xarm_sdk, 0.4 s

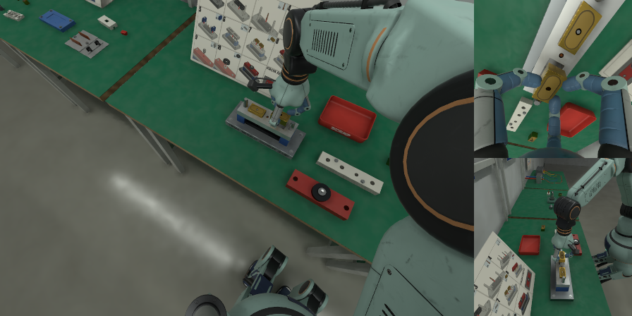R 374 395 905, 0 0 -100, 99 16 0, 30, tips 0 -26 133, 17 13 131, -17 13 130. Base. Camera 23 250 1406, 30 27 -91, 67 -74 0
arm.set_servo_cartesian([374.4, 395.3, 904.8, -179.9, 0.2, 99.4])
arm.set_gripper_position(176)
arm.move_thumb(0.0, -26.0, 132.6)
arm.move_index(16.8, 12.7, 130.9)
arm.move_middle(-16.8, 12.9, 130.0)
base.move(0.0, 0.0, 0.0)

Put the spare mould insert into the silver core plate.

arm.set_servo_cartesian([374.4, 395.5, 902.0, -180.4, -0.2, 99.4])
arm.set_gripper_position(87)
arm.move_thumb(0.0, -17.8, 128.6)
arm.move_index(13.0, 7.3, 127.6)
arm.move_middle(-14.8, 7.9, 128.9)
base.move(0.1, 0.0, 0.0)
